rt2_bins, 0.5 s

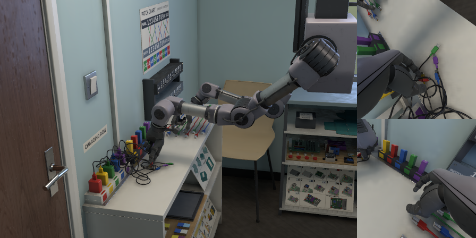R 611 -146 46, 6 34 -94, 96 25 15, 16, tips 21 25 125, 23 78 125, 5 34 76, -11 33 67, -26 33 61. L 662 163 30, 32 49 -81, -12 87 48, 7, tips 21 -28 125, 22 -66 126, 5 -34 76, -11 -33 67, -26 -33 61. Base. Camera 126 1694 785, 24 -91 -34, -97 -25 -3

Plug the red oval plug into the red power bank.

0 128 128 128 128 128 128 213 128 128 128 128 128 128 128 128 128 128 128 128 128 128 128 126 128 128 133 131 97 235 128 128 128 128 128 128 128 128 128 128 128 128 128 128 128 128 128 128
